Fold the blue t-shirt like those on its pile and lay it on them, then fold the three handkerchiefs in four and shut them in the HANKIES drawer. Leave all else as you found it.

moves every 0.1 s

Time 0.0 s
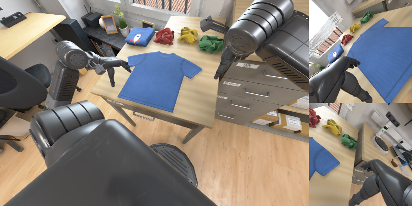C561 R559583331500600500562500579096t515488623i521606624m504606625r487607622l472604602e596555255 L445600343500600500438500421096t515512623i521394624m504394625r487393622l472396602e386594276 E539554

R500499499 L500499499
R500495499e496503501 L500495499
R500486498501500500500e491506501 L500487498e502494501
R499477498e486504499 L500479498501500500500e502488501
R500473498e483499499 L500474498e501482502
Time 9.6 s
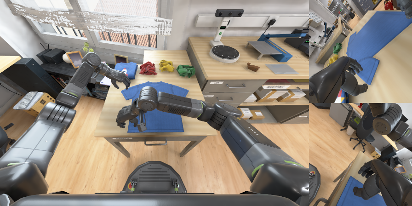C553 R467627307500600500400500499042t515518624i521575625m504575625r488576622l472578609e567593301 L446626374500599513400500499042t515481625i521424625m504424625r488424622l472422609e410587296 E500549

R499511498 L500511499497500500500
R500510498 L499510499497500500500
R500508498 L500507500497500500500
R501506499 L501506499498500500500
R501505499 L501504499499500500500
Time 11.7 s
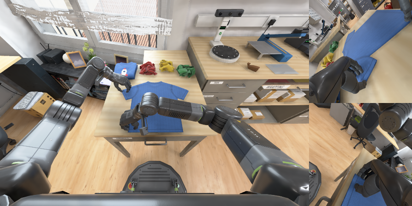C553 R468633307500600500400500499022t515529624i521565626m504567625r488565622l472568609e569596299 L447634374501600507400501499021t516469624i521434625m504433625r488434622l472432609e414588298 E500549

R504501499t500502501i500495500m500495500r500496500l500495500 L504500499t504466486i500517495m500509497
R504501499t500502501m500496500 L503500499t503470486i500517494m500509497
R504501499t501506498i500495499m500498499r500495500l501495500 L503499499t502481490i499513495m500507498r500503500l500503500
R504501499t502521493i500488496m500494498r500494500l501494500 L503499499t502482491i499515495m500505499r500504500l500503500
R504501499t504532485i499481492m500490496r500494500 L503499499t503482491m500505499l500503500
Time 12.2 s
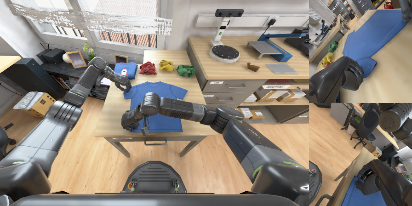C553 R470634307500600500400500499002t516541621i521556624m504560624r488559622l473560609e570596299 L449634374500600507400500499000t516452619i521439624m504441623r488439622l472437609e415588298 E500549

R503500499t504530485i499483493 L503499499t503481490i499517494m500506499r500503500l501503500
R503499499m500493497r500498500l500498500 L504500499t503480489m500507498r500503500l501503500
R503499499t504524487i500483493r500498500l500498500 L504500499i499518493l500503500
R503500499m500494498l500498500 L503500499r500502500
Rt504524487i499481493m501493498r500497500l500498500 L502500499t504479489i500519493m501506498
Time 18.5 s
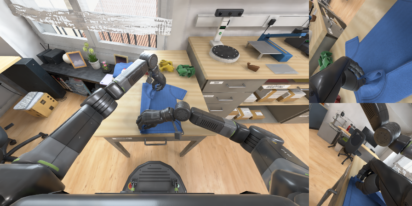C553 R485630306458591499409458500011t515533624i521560625m504560626r488560622l472561609e598602279 L502629374469594517405469499012t515467625i521440626m504440626r488440622l472439609e448581307 E500549

R502498499501500496500t500496500i500505500m500504500r500505500l500506500 L502498499501500497500i500496500m500496500r500495500l500494500
R502498499500500496500t500499499m500503499 L502498499
R502499499500500497500t500497500i500504501m500504500r500505500l500505500 L501498499500500498500t500502500i500496500m500496500r500496500l500495500
R501499499500500497500t500496500i500504500m500504500 L502498499500500498500r500497500
R502499499500500496500t500495500i500505500m500504500r500505500l500505500 L502498499500500497500t500505500i500495500m500495500r500495500l500495500
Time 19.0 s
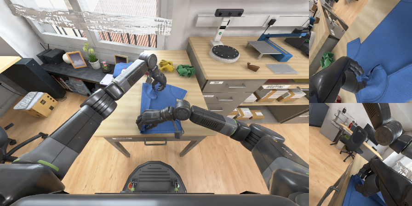C553 R486630306464593500407464499024t515528624i521566626m504566625r488567622l472569609e598601281 L503628374473595517404473499023t515472625i521434625m504434626r488434622l473431609e448582307 E500549

R502498499500500496500t500496500m500504500 L502498499t500503500i500497500m500497500r500497500l500498500
R501498499500500496500t500495500i500504500m500504500r500504500l500504500 L502498499500500498500t500505500i500495500m500495500r500495500l500495500
R501498499500500497500i500503500m500504500r500504500l500504500 L502498499500500498500t500502500i500498500m500498500r500498500l500498500
R502499499501500497500t500495500i500505500m500504500r500505500l500505500 L502498499500500498500t500505500i500495500m500495500r500495500l500495500
R502499499500500496500m500504500 L502498499500500498500t500503500i500497500m500498500r500498500l500498500
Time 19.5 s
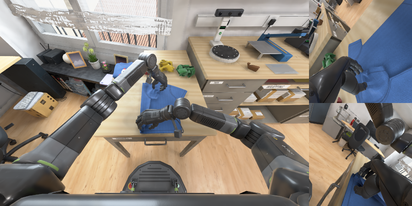C553 R488630306470595500405470499036t515521624i521572625m504572625r488573622l472575609e598599282 L504628374477596517403477499033t515477625i521429625m504429626r488428622l472426609e448582307 E500549

R502498500500500496500t500495500i500505500m500505500r500504500l500504500 L502499498500500497500t500506500i500494500m500494500r500494500l500494500
L501499499r500496500
R500499499m500502500
R500499499500500499500
hold
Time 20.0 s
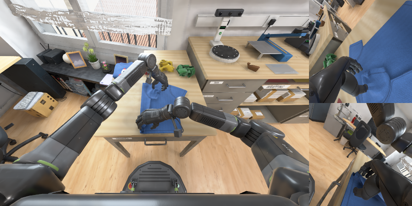C553 R489630306474596500404474500045t515517624i521577625m504577625r488577622l472579609e597598284 L505628374479596517402479499045t515483625i521423625m504423626r488423622l472421609e447583306 E500549

R499499499
hold
hold
R499498500500500495500 L494500499499500496500
R498496500500500491500e490490515 L489502499497500492500
R497496500500500488500 L487504500495499490500
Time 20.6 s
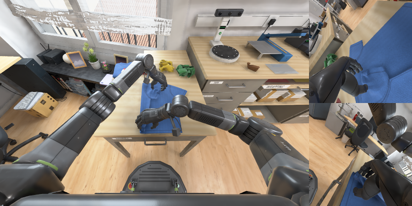C553 R489629306480598499402480500045t515517624i521577625m504577625r488577622l472579609e595596287 L503628374485598515401484499045t515483625i521423625m504423626r488423622l472420609e445585306 E500549

R497497500501500488500 L489504500495499490500
R498498500500500488500 L491504499495500491500
R499498500500500489500 L493503499496500491500
R500500499500500492500 L495503500
R501503499500500495500 L497504499499500498500
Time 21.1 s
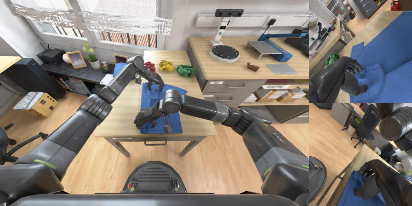C553 R489629307500600500400500500045t515517624i521577625m504577625r488577622l472579609e588592294 L500631374500600508400500499045t515483625i521423625m504423626r488423622l472420609e442587305 E500549

R502504499500500497500 L499504499
R503504499500500498500 L500503499
R504504499 L499501499
R505503499500500499500
R505502499
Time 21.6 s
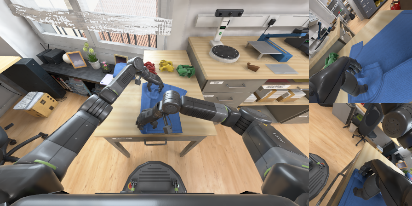C553 R491632307503600500400503500045t515517624i521577625m504577625r488577622l472579609e589592294 L500633374500600507400500500045t515483625i521423625m504423626r488423622l472420609e442587304 E500549

R506501499501499499500 L500499499
R506501499
R507501499500500499500i500499500
R507501499
R508501499
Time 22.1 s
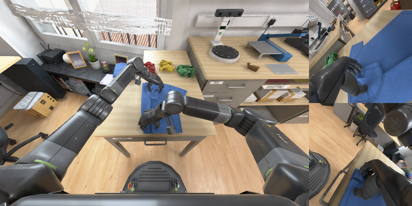C553 R494632307504600500400504499046t515517624i521577625m504577625r488577622l472579609e591591293 L500633374500600507400500499045t515483625i521423625m504423626r488423622l472420609e443587305 E500549

R508501499
R509501499
R509501500
R510501500i500498500
R510501499
